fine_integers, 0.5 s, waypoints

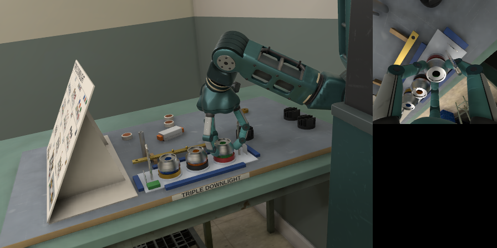R 228 206 878, 0 -1 -100, -97 -25 0, 46, tips 0 -28 152, 29 17 152, -27 16 152. Base. Camera -470 389 1219, 92 -13 -36, -19 -98 -11
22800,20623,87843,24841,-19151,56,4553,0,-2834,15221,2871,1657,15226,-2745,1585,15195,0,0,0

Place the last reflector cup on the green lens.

22797,20646,87596,24897,-19192,-32,5092,0,-3204,15240,3175,1818,15263,-3041,1741,15228,0,0,-2
